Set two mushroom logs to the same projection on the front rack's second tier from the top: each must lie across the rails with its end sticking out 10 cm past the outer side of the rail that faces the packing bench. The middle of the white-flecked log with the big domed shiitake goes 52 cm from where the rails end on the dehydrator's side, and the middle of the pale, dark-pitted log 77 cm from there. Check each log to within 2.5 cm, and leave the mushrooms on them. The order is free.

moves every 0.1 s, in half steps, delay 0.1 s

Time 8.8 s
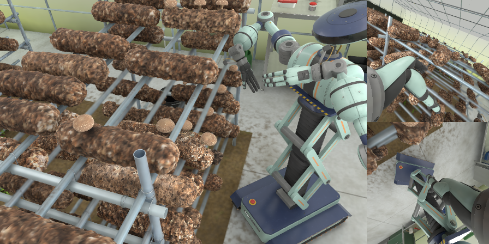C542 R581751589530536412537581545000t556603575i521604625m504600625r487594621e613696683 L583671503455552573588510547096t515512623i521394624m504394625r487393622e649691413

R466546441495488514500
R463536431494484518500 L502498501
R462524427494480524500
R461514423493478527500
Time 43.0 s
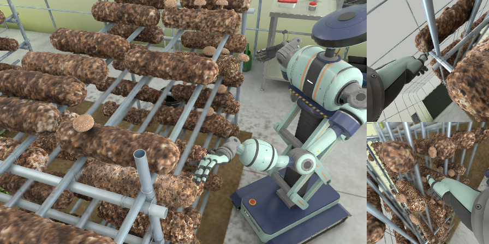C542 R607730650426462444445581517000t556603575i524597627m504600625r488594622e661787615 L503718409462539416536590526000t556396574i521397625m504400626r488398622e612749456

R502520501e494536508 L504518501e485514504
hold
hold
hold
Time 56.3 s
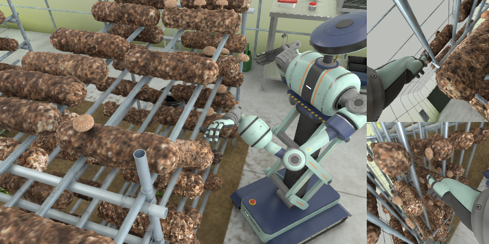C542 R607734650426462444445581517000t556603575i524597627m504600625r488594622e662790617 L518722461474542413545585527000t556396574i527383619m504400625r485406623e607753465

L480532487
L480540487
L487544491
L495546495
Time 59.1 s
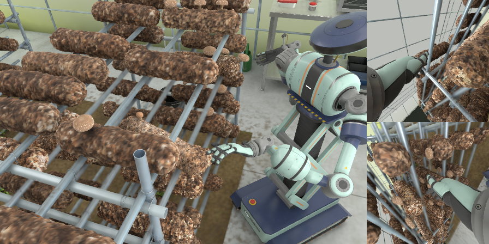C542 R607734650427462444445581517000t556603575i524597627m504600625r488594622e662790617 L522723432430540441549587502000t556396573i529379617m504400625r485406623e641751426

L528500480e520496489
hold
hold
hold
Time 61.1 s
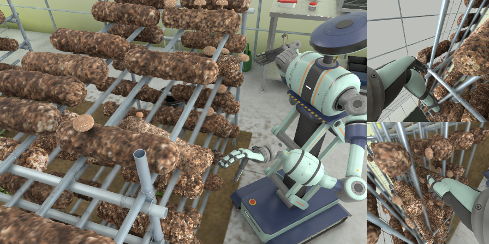C542 R607734650426462444445581517000t556603575i522607624m504600625r488594622e662791617 L529723426430541442550587501096t515512623i521394624m504394625r488393622e649749421

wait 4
Ri500505498
hold
R501500502
hold
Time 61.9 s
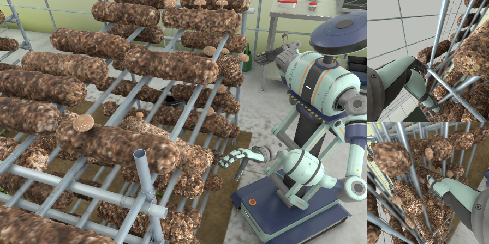C542 R607734650426462444445581517000t556603575i521605624m504600625r488594622e662791617 L529723426430541442550587501096t515512623i521394624m504394625r488393622e649749421

Ri500503499
hold
hold
hold
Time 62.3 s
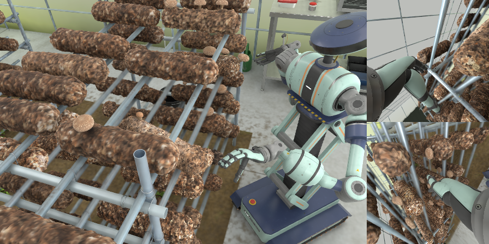C542 R607734650426462444445581517000t556603575i521608623m504600625r488594622e662791617 L529723426430541442550587501096t515512623i521394624m504394625r488393622e649749421

hold
R502498501 L502494501
R502486501e491488496 L502482501e487486507
R502468501e490470494 L502466501e487470507
R502452501e491456498 L504448501e487454507
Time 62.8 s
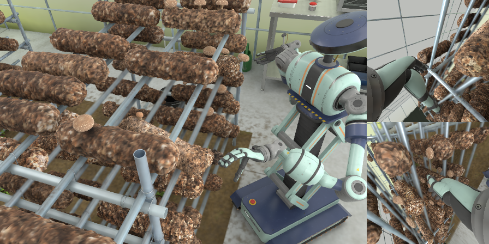C542 R607730650426462444445581517000t556603575i521609623m504600625r488594622e662787617 L529720426430541442549587501096t515512623i521394624m504394625r488393622e649746421

R502446501e495454503 L505444503e485452506
R503448503e495456503 L504444501e485454506
R503452503e492458500 L502450501e485456506
R502456501e489460497 L502454501e486458508
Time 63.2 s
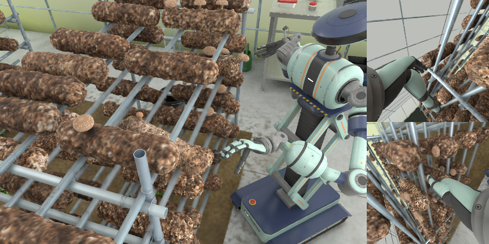C542 R607720650426462444445581517000t556603575i521609623m504600625r488594622e662780618 L529710426430541442549587501096t515512623i521394624m504394625r488393622e649738421

R502456501e489460497 L502454501e486458508
R504458501e489460497 L502456501e487458507
R504462501e488462493 L502460501e487460507
R502474501e484468488 L504472501e490466509
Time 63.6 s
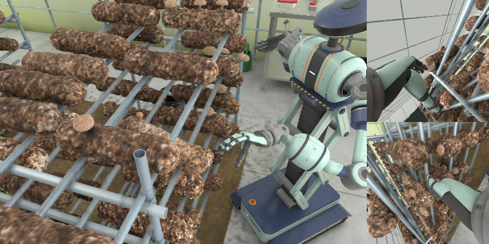C542 R607711650426462444445582517000t556603575i521609623m504600625r488594622e662770618 L529701426430541442550587501096t515512623i521394624m504394625r488393622e649729421

R502488501e485486489 L504486501
hold
hold
hold
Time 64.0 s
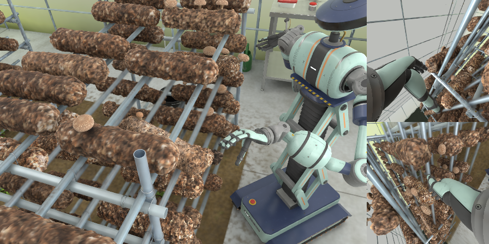C542 R607709650426462444445581517000t556603575i521609623m504600625r488594622e661765616 L529699426430541442550587501096t515512623i521394624m504394625r488393622e650724421

hold
hold
hold
hold
R498482492494496485500e526482520 L502498501494504500500t500495502i500505502
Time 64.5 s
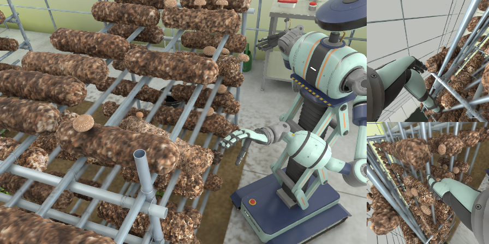C542 R607709650426462444445581517000t556603575i521609623m504600625r488594622e662765617 L529698426430541442550587501096t515512623i521394624m504394625r488393622e649724421

R491464482488490470500e571452543 L502502501489510499500t500491502i500508502m500504500r500504500
R479464475486484460500e577436567 L504508501482516494500t500488501i500511501m500507500r500507500
R466476472483480457500e550436582 L505514503475522492500t500488500i500511500m500510500r500510500
R450494466482476455500e520440592 L503520505469526492500i500509499m500511500r500510500
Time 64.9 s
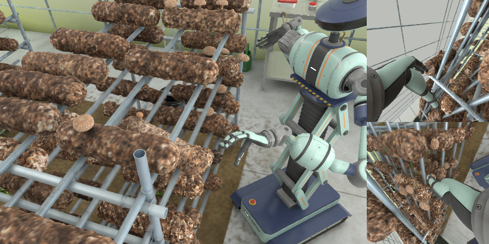C542 R603703646424474440463593506000t556603575i521609623m504600625r488594622e674757624 L529700426426537444551585489086t515503625i521404626m504399625r488399622e653723419

R440510460482474453500e499446593 L500524506466528490500i500509500m500511500r500511500
R438530452482474455500e482460583 L500528508462530489500t500499498i500510500m500511500r500511500
R443544447484472461500e468476568 L502526508460532490500t500495500i500505500m500511500r499511500
R450558443484472469500e463492547 L506526509458534490500t500495500i500504500m500505500r499504500
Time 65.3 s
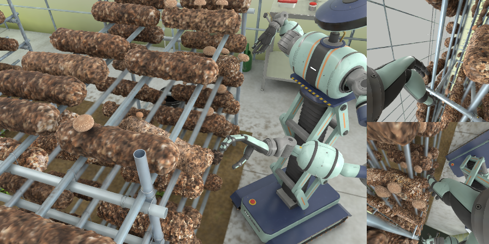C542 R589709634432490427498599487000t556603575i521609623m504600625r488594622e675745643 L528706428416528453551572453064t515495624i521417625m504414625r488414622e662718415

R453568440483474475500e477488537 L506526509456534491500t500495500i500503500m500505500r500504500
R459580438485478481500e480502518 L505530511457534493500t500496500r500503500
R467590436486480485500e476518502 L503532512457534495500t500496500
R472596433487484491500e488516493 L501536512457532495500t500496500i500502500
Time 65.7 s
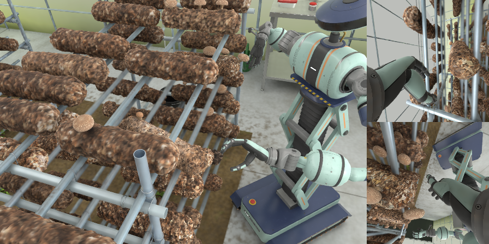C542 R581723622443490418514596478000t556603575i521609623m504600625r488594622e674745645 L528711430409521465540553425055t515490624i521420625m504419625r487418622e665718414

R478602431490488492500e491522482 L501540512458530497500t501489499i500507499m500504499
R486606429493492496500 L502540514461528500500t500499500i500499500m500501500
R489604426494496500500e494530460 L502544514463526501500i500498500
R494598423496498501500e501520465 L500546516464522505500m500498500
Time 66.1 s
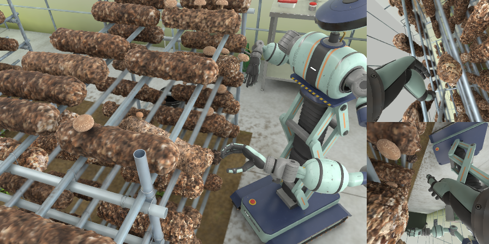C542 R577744607450485415520594471000t556603575i521609623m504600625r488594622e675749638 L528719433403514480523527406047t515483624i521422625m504421625r487419622e663724417

R498592420497498503500e500512475 L500548516465520507500
R497580416497498503500e496504499 L500550516467520507500
R496566414497498503500e488498524 L500552516469518508500
R493548411499498502500e471498541 L496556518471516508500
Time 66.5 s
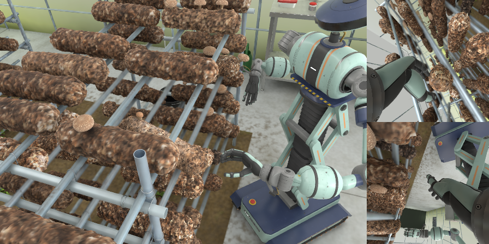C542 R575764587452480415518593468000t556603575i521609623m504600625r488594622e679749632 L527731437400504495505500400052t515487624i521420625m504420625r487419622e659731422

R486530408497498503500e451506550 L493562514471516510500
R478510407497498503500e429518552 L488568511470516510500
R471496404497496503500e417542524 L485576512471516510500
R463480404497496503500e408562489 L483572513475514508500
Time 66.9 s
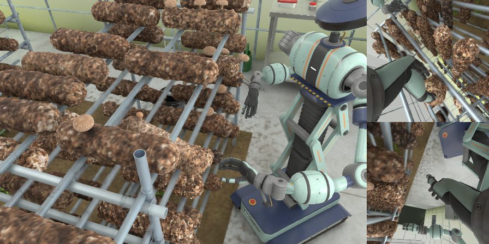C542 R571768569453477415516593466000t556603575i521609623m504600625r488594622e674749639 L525744440400498505496482402052t515487624i521420625m504420625r487419622e655735426

R454466404497498503500 L482564511480512509500
R449454406497500503500 L490546509486508508500
R445444407499500504500e377570447 L496526507491504506500
R442434414502502506500e369562441 L501510504495500503500
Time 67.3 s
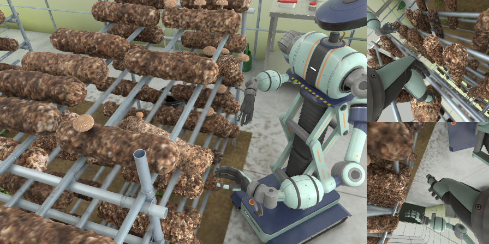C542 R561760549455473415514592463000t556603575i521609623m504600625r488594622e659760634 L521756442401493513490469406052t515487624i521420625m504420625r487419622e647739432

R440428421503504510500
R438422427501504512500
R437418432502504516500
R437414442503506518500
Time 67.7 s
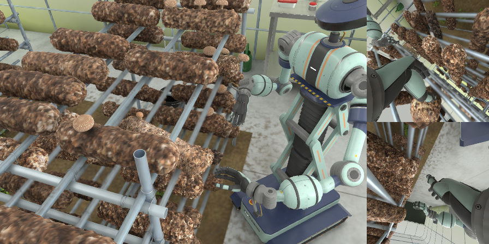C542 R546742530456470415505593464000t556603575i521609623m504600625r488594622e631772617 L521757443401492513490467406052t515487624i521420625m504420625r487419622e647740433

R435412451502508522500
R432412460502510524500
R425414468504512524500 L505496503
R412424473506514523500
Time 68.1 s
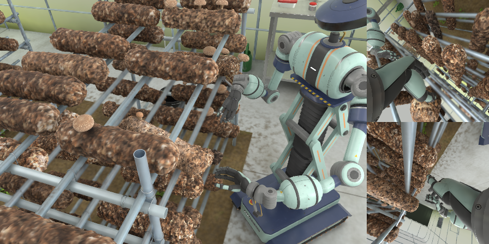C542 R533726522456465417489593466000t556603575i521609623m504600625r488594622e614772606 L521757443401492513490467406052t515487624i521420625m504420625r487419622e647740433

R399440479511518520500
R390470483518520514500e399460454
R387496486523522510500e409458462
R396518488529524507500e429460465
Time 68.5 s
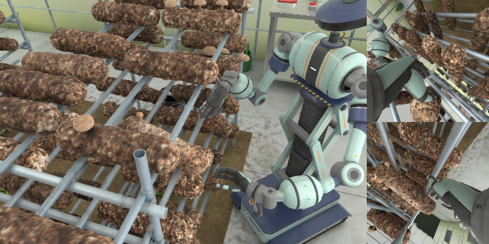C542 R508717517449469420472594481000t556603575i521609623m504600625r488594622e590764594 L521757443401492513490467406052t515487624i521420625m504420625r487419622e647740433

R410530488531524506500e445464463
R431532489529524507500
R450530492526522506500e480482454
R477518498515514502500e490488461
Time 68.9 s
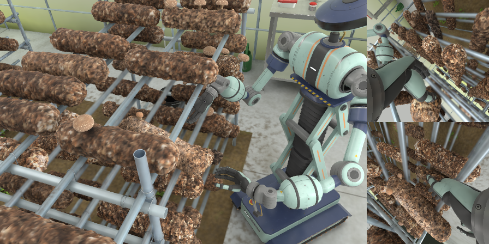C542 R491724514437482425466594505000t556603575i521609623m504600625r488594622e583760587 L521757443401492513490467406052t515487624i521420625m504420625r487419622e647740433

R496506499506506500500
hold
hold
hold
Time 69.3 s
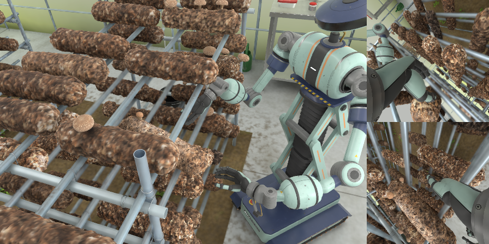C542 R490725514435484426466594509000t556603575i521609623m504600625r488594622e583760585 L521757443401492513490467406052t515487624i521420625m504420625r487419622e647740433

hold
hold
hold
hold
L489496505
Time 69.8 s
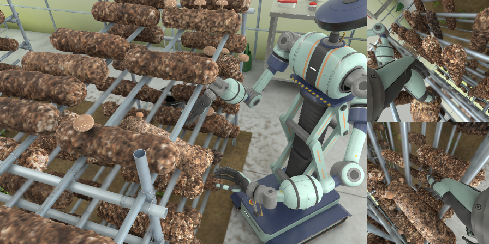C542 R490725514435484426467594509000t556603575i521609623m504600625r488594622e583760585 L521757443401492513490467406052t515487624i521420625m504420625r487419622e647740433

L474494511
L455492518
L443490521500500500500
L436488523
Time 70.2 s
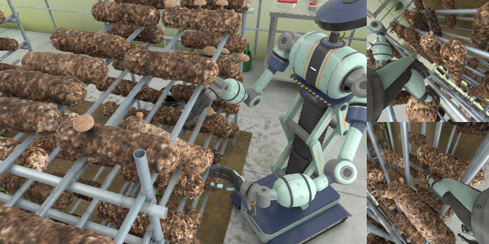C542 R490725514435484426467594509000t556603575i521609623m504600625r488594622e583760585 L514756445401492514490468406052t515487624i521420625m504420625r487419622e641739435

L436486523
L448478522500500500500
L464470520
L480462511
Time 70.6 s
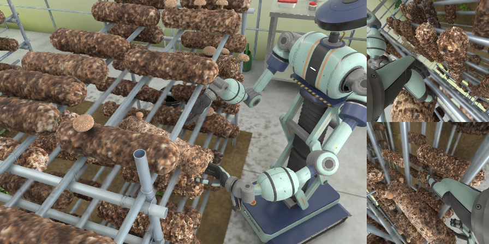C542 R490725514435484426467594509000t556603575i521609623m504600625r488594622e583760585 L500753449401491514489468406052t515487624i521420625m504420625r487419622e626733442

R504498499 L494456508
R496502493501500498500 L506454507
R488506485 L511452512501502502500
R477510477505498495500 L516450523501504502500t495500500
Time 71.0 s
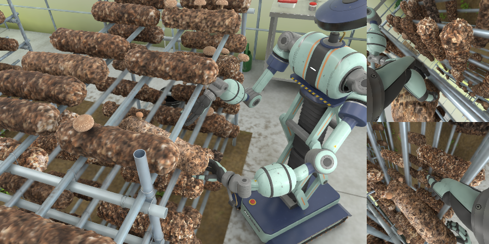C542 R489725513435485426468594509000t556603575i521609623m504600625r488594622e583759584 L498746450401492514489468406052t520487625i521420625m504420625r488417622e623730442

R473514474506498492500 L525458533498506501500t493500500r499504499
R470514471506500492500 L530466542498508501500t491499499
R470516471506500492500 L530472544501508502500t489499499r500505499
R475514476504500493500e467466476 L524478537501508502500t488499499
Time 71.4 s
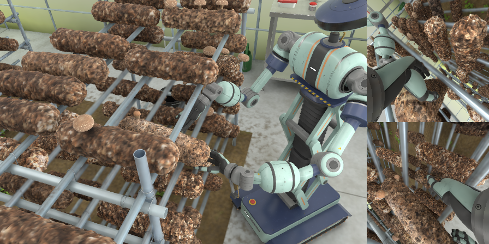C542 R482729506435491425472595513000t556603575i521609623m504600625r488594622e579755579 L502740457402492519485468407052t521487624i521420625m504420625r487418621e628730438

R481510484503500495500 L517482527498506501500t487500499
R492504494501500498500 L510486516r500504500
L507490511t488500499
R505496503 Lt488500500
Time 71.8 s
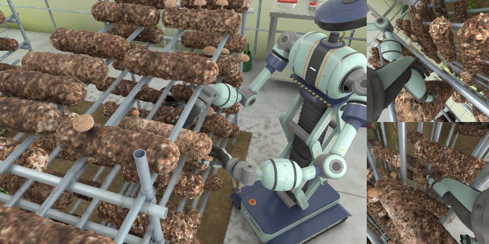C542 R478732503435495425475596515000t556603575i521609623m504600625r488594622e575752577 L505738461403492522482468407052t517486624i521420625m504420625r487419621e630731436

hold
Lt488500499
Lt489500499
hold
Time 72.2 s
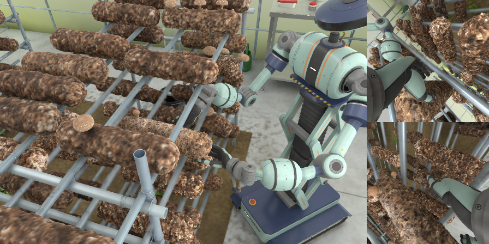C542 R478732503435495425475596515000t556603575i521609623m504600625r488594622e575752576 L505738461403492522481468407052t515487624i521420625m504420625r487419622e630731437

R503494505 Lr500504500
hold
hold
Lr501505500
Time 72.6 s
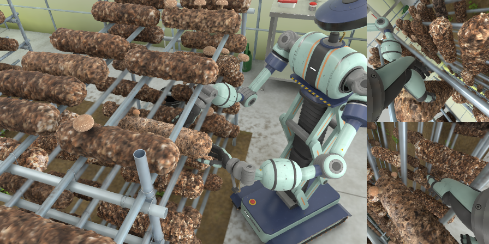C542 R478731503435495425475596515000t556603575i521609623m504600625r488594622e575751577 L504738461403492522481468407052t514487625i521420625m504420625r487418622e630731437

Lt491499499
R501498498
R494502491 Lr500505499
R481508484498502499500 Lt492499499
R472512478497502497500 Lr500506499
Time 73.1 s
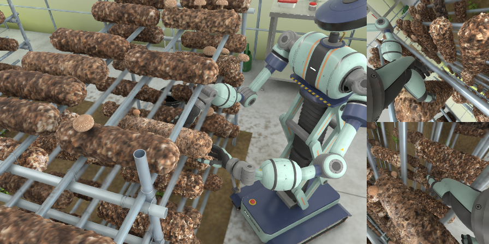C542 R477732502435495425475596515000t556603575i521609623m504600625r488594622e575751576 L505738461403492522481468407052t514487625i521420625m504420625r488418622e630731437

R466514472495502497500
R463510470494502500500
R467508469494502502500
R472502470493502504500 Lr499506499
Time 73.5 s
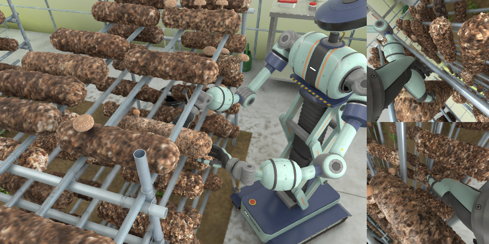C542 R469735496433493426477597512000t556603575i521609623m504600625r488594622e572746571 L504738461403492522481468407052t514487624i521420625m504420625r488419621e630731437

R475498469491502504500 Lt492499499
R478494473489502505500e472456478
R483490475489502505500e468456488 Lr500506500
R485486481489504507500e470458489 Lt492499499
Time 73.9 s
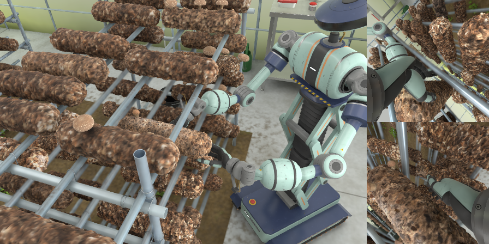C542 R463735489433487427475597506000t556603575i521609623m504600625r488594622e569741566 L504738461403492522481468407052t515487624i521420625m504420625r487420621e630731437

R490482486489502507500e478460485 L505492503r501505500
R495480489489502507500e480464487
R500478492490502509500e482468486
R501478496494502510500
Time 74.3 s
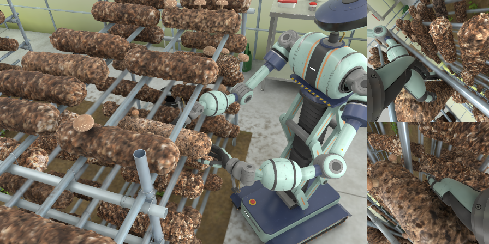C542 R459732485432478430470595499000t556603575i521609623m504600625r488594622e566737566 L504738461403492522481468407052t516486624i521420625m504420625r487420622e630731437

R503472497496500509500 L505492503r501504500
R506466498497500511500m500499501 L505490503
R506460498499500513500i501495502m501497502r500499499 L507490502
R506456498499500513500i502490504m501493502r500497499 L509490502t494500499r500501500
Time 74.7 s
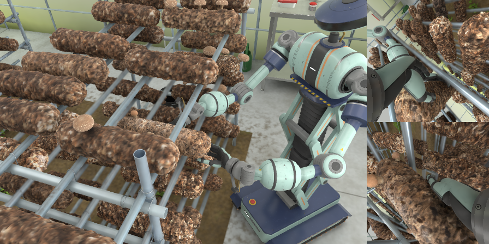C542 R458730484433472431465594496000t556603575i521613621m503603625r487595622e567737565 L504738461403492522481468407051t513486624i521420625m504420625r488422622e630731437

R508456500499500511500i502487505m502488502r500495499 L511490503t497501500
R510462499498500509500m503484501r501491500 L511488503t499501500r499497500
R511472501500500506500i501489504r501490501 L509488504t500501500r499497500
Ri501490504m502489500r501490502 Lt502501500r499497500
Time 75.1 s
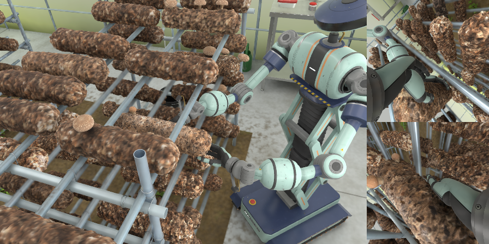C542 R458725484434468432460591496000t556603575i522610622m504602626r487594620e567737565 L504737461403492522481468407051t509486624i521420625m504420625r488422622e630731436

Ri501490503r501493502 Lt505500501
Ri501491503m501493500r500497502 Lt505500501
Rr500502501 L509492502501500502500r499501500
Rr500505500 L509492502t502500500
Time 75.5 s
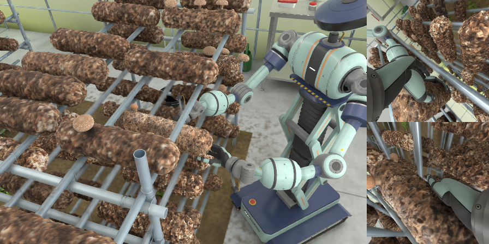C542 R458724484435467432459591496000t556603575i523606624m505598626r488590623e567737565 L504736461403492522481467407052t513487624i521420625m504420625r488418622e630730436

Rr500508498
Rr499507497 Lr499503500
Rr500501499 Lr499504500
Rr500497500 Lt498499500
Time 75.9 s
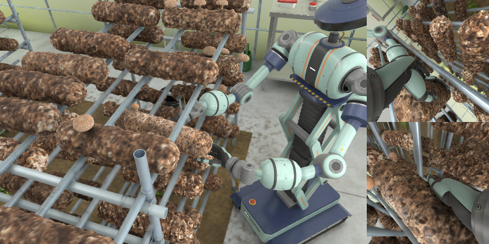C542 R458724484434467432459591496000t556603575i523607624m505599626r487598621e567737565 L504736461403491523481467407052t517487625i521420625m504420625r487417622e630731436

hold
Lr500504499
R510486508r500499500 L510492506t497499499
R513486517501504504500 L509492510500504500500r500505499
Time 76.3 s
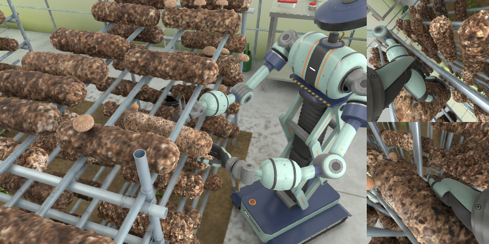C542 R458724484434467432459591496000t556603575i523607624m505599626r488595621e567737565 L504736461403492523481467407052t517487625i521420625m504420625r487418622e630731436

R514486529501508504500 L508490516500508500500t496498499
R516486537501510502500 L507488521500510500500t496498500
R518486545501512502500 L508490525500512500500
R522484554501514502500 L508490531500516500500
